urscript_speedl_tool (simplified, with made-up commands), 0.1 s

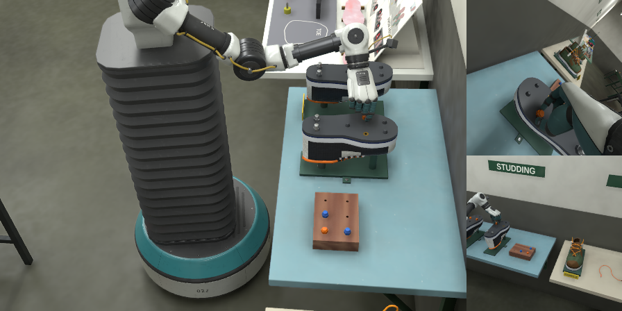R 279 1155 1304, -1 100 1, 12 1 -99, 9, tips 16 30 124, 16 63 125, 7 45 63, -10 42 56, -22 42 51. Base. Camera 1338, -6 70 71, 100 8 0

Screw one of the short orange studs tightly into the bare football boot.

speedl(in_tool([0.004, 0.000, 0.005, 0.01, -0.03, -1.88]), a=5)
rq_move(216)
set_thumb([0.000, 0.000, 0.000])
set_index([0.000, 0.000, 0.000])
set_middle([0.000, -0.010, 0.040])
set_ring([0.000, 0.000, 0.030])
set_little([0.000, 0.000, 0.030])
set_base([0.000, 0.000, 0.00])
